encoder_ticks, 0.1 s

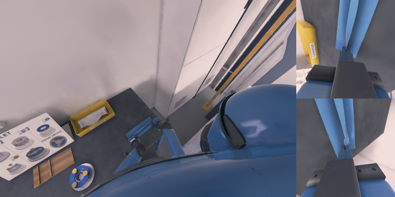R joints 9 -19 95 27 -41 -131, 438 -204 22, 63 20 -75, 71 23 66, 2. L joints -58 -8 87 -43 -71 -3, 374 10 23, 64 18 -75, -71 -22 -67, 2. Torso joints 840. Base. Camera 97 -28 906, 54 -22 -81, -38 -92 0
2146,1835,3132,2350,1580,557,2,1383,1956,3033,1562,1238,2012,2,840,0,0,2048

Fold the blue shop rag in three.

2148,1836,3131,2353,1581,554,36,1383,1957,3031,1562,1238,2012,37,840,0,0,2048
